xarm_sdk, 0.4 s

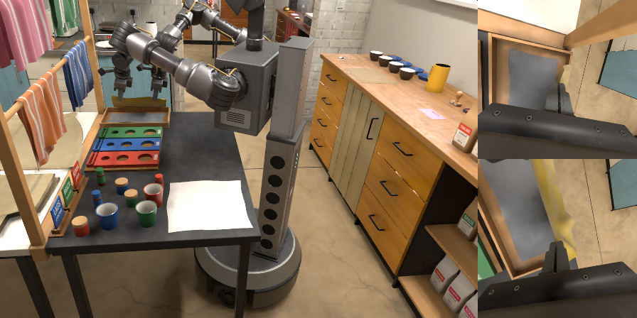R 529 -39 100, 29 -13 -95, 41 -88 25, 2. L 667 34 100, 30 -14 -94, 41 -88 26, 2. Base. Camera -345 1262 722, 27 -81 -52, -93 -35 5
right.set_servo_cartesian([529.1, -39.0, 99.6, 165.2, -11.8, 28.1])
right.set_gripper_position(14)
left.set_servo_cartesian([667.4, 34.2, 99.7, 164.8, -12.0, 28.1])
left.set_gripper_position(14)
base.move(0.0, 0.0, 0.0)

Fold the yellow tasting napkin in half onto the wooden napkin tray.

right.set_servo_cartesian([518.0, -14.4, 80.3, 165.2, -11.8, 28.1])
right.set_gripper_position(16)
left.set_servo_cartesian([656.0, 59.0, 80.5, 164.9, -12.0, 28.1])
left.set_gripper_position(16)
base.move(0.2, 0.0, 0.0)
